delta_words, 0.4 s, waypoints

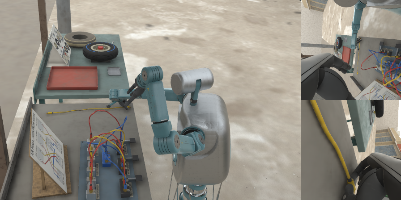R -77 1314 2192, 58 81 5, -9 0 100, 2, tips 17 35 106, 18 60 107, 6 44 66. L -45 761 1352, -59 81 1, -11 -6 -99, 96, tips 15 12 123, 21 -106 124, 4 -106 125. Base. Camera 2153, 3 49 87, 100 -7 0

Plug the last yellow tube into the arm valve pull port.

R left 19 up 32 near 33 tipnear 3 ccw 6 tipleft 9 close 2t502515491i503484492m500501497 L left 1 away 1 B500500500
